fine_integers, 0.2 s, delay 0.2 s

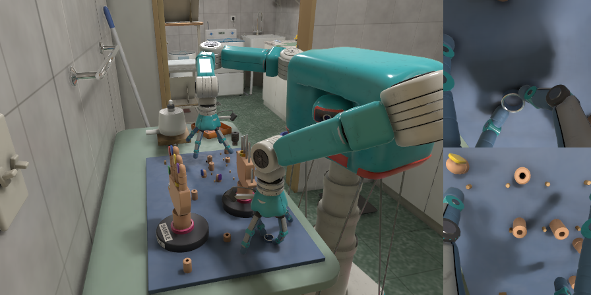R 400 -239 73, 0 0 -100, 85 52 0, 126, tips 0 -73 124, 91 0 113, 0 73 123, -93 0 111. L 425 191 24, 0 1 -100, 29 -96 -1, 20, tips 0 12 123, 80 0 120, 0 -22 123, -85 0 117. Base. Camera 767 699 526, -37 -83 -41, -91 41 -1
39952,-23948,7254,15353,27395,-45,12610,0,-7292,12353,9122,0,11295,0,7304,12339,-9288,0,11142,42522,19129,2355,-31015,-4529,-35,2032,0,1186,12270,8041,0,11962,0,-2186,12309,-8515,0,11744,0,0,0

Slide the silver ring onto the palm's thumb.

39991,-23959,7229,15356,27400,-48,10718,0,-5935,12325,9628,0,10868,0,5935,12321,-9603,0,10856,42615,18663,4329,-31064,-4877,-40,487,0,829,12094,8071,0,11949,0,-1054,11961,-8688,0,11661,-24,2,-6
